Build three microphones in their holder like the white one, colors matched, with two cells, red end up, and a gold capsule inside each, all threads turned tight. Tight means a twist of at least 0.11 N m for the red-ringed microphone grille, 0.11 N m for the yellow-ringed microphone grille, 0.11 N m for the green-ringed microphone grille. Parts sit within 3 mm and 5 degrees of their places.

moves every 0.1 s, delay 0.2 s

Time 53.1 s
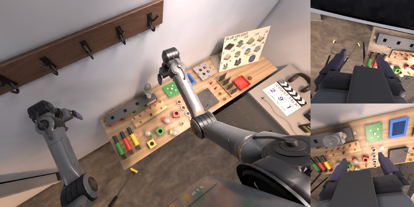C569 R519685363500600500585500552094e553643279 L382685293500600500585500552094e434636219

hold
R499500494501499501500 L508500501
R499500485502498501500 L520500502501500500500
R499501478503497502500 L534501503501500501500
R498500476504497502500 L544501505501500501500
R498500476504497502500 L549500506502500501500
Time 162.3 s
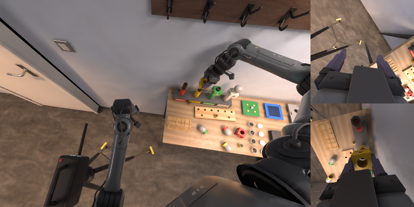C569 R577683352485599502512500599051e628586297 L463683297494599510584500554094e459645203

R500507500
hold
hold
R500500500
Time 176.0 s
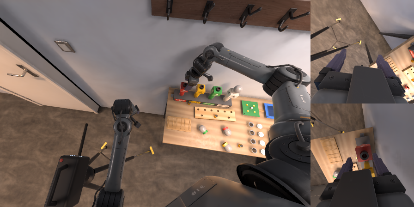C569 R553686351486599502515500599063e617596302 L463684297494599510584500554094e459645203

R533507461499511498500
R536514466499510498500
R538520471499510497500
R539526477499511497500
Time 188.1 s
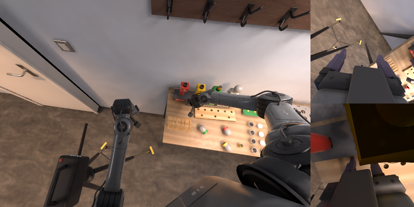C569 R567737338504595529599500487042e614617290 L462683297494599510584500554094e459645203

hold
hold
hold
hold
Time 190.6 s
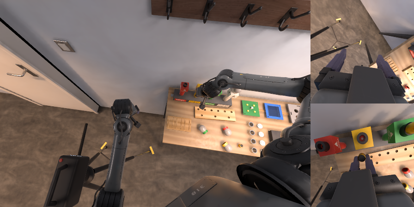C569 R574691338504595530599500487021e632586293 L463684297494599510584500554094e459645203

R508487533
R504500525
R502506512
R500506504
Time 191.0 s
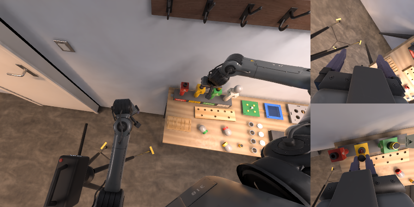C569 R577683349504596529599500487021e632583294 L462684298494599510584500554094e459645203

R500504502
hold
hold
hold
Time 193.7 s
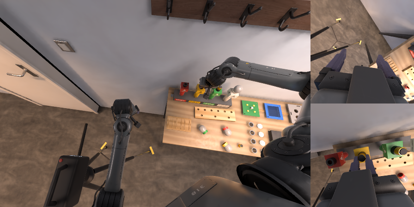C569 R577689351504595530599500486021e630587294 L463684297494599510584500554094e459645203

hold
hold
R501497500
R500486500
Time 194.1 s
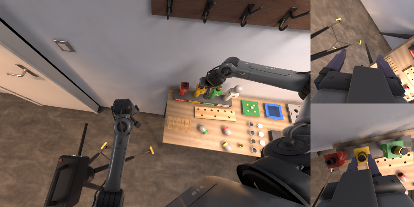C569 R577689350504595530599500486033e630587294 L463684297494599510584500554094e459645203

R502476498500499500509
R511481487499498500500
R521493473498497500500
R527506464498495500500
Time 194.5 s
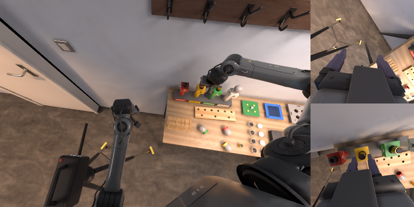C569 R578683349504595530599500488033e633580293 L462683298494599510584500554094e459645203

R529515462498495501500
R530519461498495501500
R531519460498495500500
R531518460498495500500
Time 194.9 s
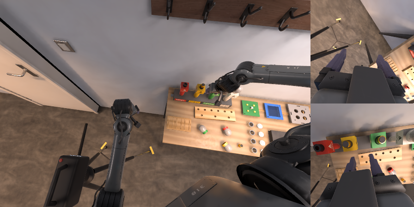C569 R591686334502596527600500494042e638565289 L463684297494599510584500554094e459645203

R531519460498495501500
R531519460498495500500
R531519461498495500500
R531519461498494500500
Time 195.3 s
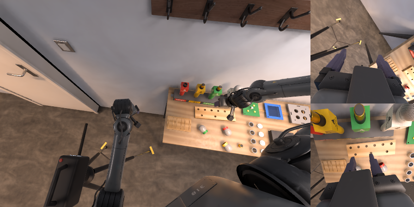C569 R605695316500597524600500502042e638559288 L463684297494599510584500554094e459645203

R531519460499494500500
R530519460499495500500
R531519460498495500500
R531518461498495500500
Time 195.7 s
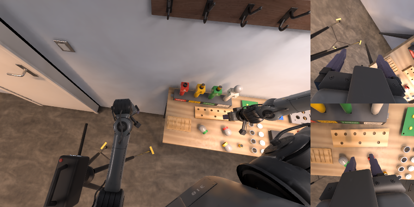C569 R619703298498598521599500511042e639562287 L463684297494599510584500554094e459645203

R531519460498495500500
R531519460498495500500
R531519460498495500500
R530518461498495499500
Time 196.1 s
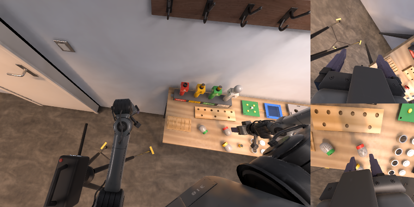C569 R633712281497598518598500519042e641571285 L463684297494599510584500554094e459645203

R528518464498496499500
R520517474499497500500
R512515485
R505509494
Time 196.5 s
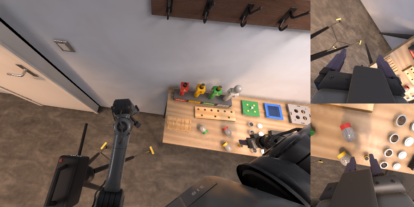C569 R646720264496599515597500525042e643581279 L463684297494599510584500554094e459645203

hold
hold
hold
R500510500
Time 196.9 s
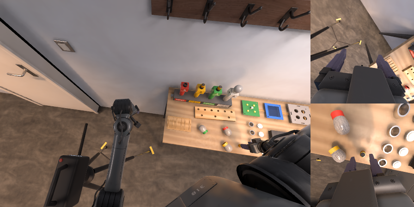C569 R648723262496599515596500526042e643584278 L463684297494599510584500554094e459645203

R501520500
R500524499e496522495
R500523500
R500521501
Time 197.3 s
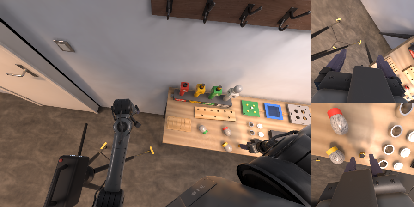C569 R648729262496599515597500526042e642591275 L462684297494599510584500554094e459645203

R501517500
R500510500
hold
hold
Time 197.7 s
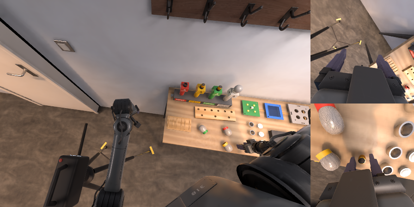C569 R648737262495599515597501526042e641597273 L463683297494599510584500554094e459645203

R500500500500500499474
R500500500
hold
hold
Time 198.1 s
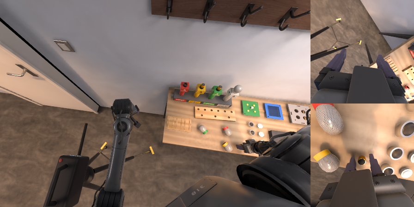C569 R648737262496599515597500526042e640597273 L463683297494599510584500554094e459645203

hold
hold
hold
hold
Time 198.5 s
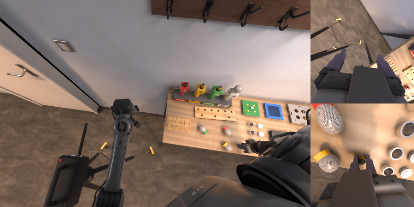C569 R648737262496599515597500526022e640597273 L463683297494599510584500554094e459645203

R500500500500500500493
hold
R500500500500500500504
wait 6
R499487501
R496474504
R486473516
R472478528
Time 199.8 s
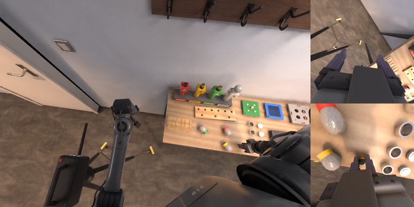C569 R648731263497599515597499526022e642591276 L463683297494599510584500554094e459645203

R464481534
R464482536
R464483536
R464483535
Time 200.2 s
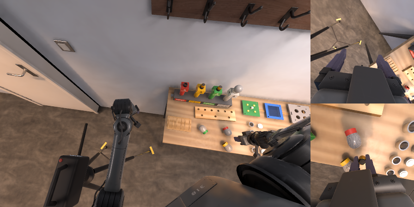C569 R633722276497599515597499526022e641579282 L463683297494599510584500554094e459645203

R463482535
R464482535
R464483536
R464483536
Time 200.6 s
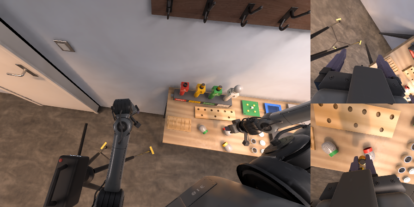C569 R617714292497599515597499526022e640572286 L463683297494599510584500554094e459645203

R464483536
R464483535
R464483535
R464482535
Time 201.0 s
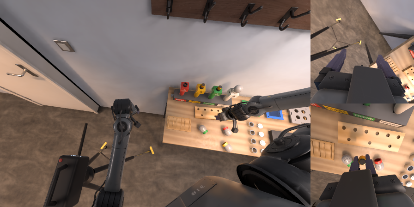C569 R601707308497599515597500526022e639571288 L463683297494599510584500554094e459645203

R464482536
R463483536
R464483535
R464483535
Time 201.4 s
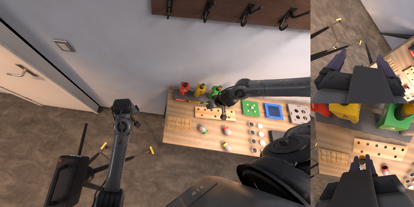C569 R584699324496599515597500526022e636577291 L463683297494599510584500554094e459645203

R464483535e481523515
R464483535
R464482536
R465483534
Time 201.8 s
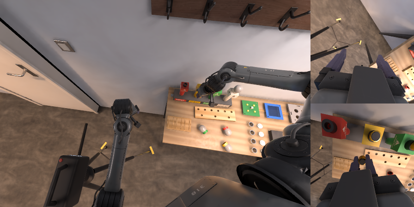C569 R568691339496599515597500526022e628588297 L463683297494599510584500554094e459645203

R467484533
R471487528
R480495518
R491502509
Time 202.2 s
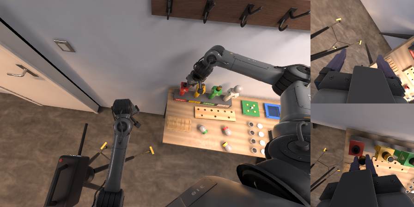C569 R553684353496599514597500526022e614596304 L462684297494599510584500554094e459645203

R497504503
R499503502
hold
hold
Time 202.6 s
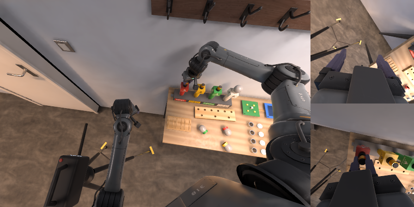C569 R550685356497599515597499526022e611598306 L463684297494599510584500554094e459645203

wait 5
R499503500
R499507500
R499508500
R500506500
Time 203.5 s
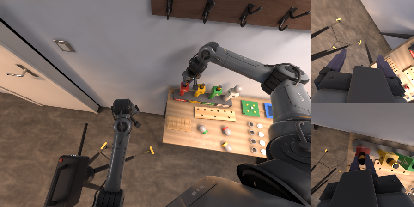C569 R550686356497599515597500526022e611599306 L463684297494599510584500554094e459645203

hold
hold
hold
R500502500
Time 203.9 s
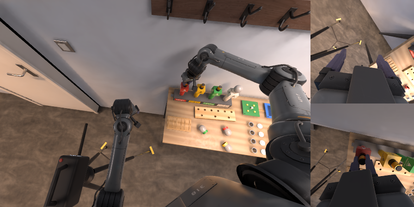C569 R550688356497599515597500526022e610600306 L463684297494599510584500554094e459645203

R500505499
R500506499
R501506499
hold
hold
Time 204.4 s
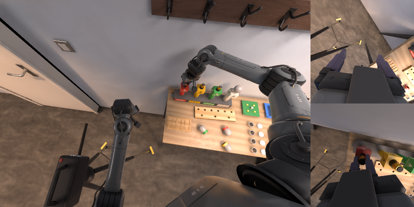C569 R550690356496599515597500526022e610600305 L463684298494599510584500554094e459645203

R500503498
R500502499500500500512
hold
hold
